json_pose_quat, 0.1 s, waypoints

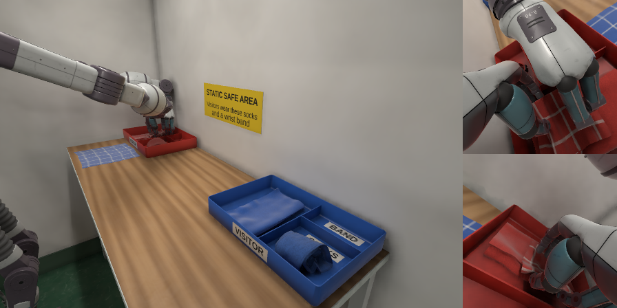R 739 280 58, 6 25 -97, -1 97 25, 47, tips 21 24 153, 30 92 155, 6 92 155. L 814 277 61, -7 25 -97, 2 97 25, 47, tips 21 -25 153, 30 -92 155, 6 -92 155. Base. Camera 266 -1160 477, 55 75 -36, 81 -59 1
{"right": {"position": [0.739, 0.280, 0.058], "rotation": [0.033, -0.003, 0.991, 0.126], "gripper": 0.047, "thumb": [0.021, 0.024, 0.153], "index": [0.030, 0.092, 0.155], "middle": [0.006, 0.092, 0.155]}, "left": {"position": [0.814, 0.277, 0.061], "rotation": [0.034, -0.005, -0.991, -0.126], "gripper": 0.047, "thumb": [0.021, -0.025, 0.153], "index": [0.030, -0.092, 0.155], "middle": [0.006, -0.092, 0.155]}, "base": [0.000, 0.000, 0.000]}

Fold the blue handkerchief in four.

{"right": {"position": [0.738, 0.280, 0.061], "rotation": [0.031, -0.003, 0.994, 0.106], "gripper": 0.048, "thumb": [0.022, 0.024, 0.153]}, "left": {"position": [0.815, 0.278, 0.061], "rotation": [0.036, -0.006, -0.994, -0.106]}}
